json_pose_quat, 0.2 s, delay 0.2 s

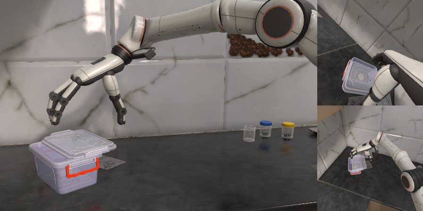R 577 588 162, -1 13 -99, -23 96 13, 136, tips 21 -26 169, 30 159 171, 6 159 172, -18 160 167, -39 154 141. Camera -310 578 395, 96 -20 -22, -21 -98 0
{"arm": {"position": [0.577, 0.588, 0.162], "rotation": [0.004, -0.118, 0.991, 0.067], "gripper": 0.136, "thumb": [0.021, -0.026, 0.169], "index": [0.030, 0.159, 0.171], "middle": [0.006, 0.159, 0.172], "ring": [-0.018, 0.160, 0.167], "little": [-0.039, 0.154, 0.141]}}

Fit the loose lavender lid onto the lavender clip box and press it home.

{"arm": {"position": [0.565, 0.603, 0.131], "rotation": [0.078, -0.242, 0.965, 0.065], "little": [-0.040, 0.156, 0.139]}}
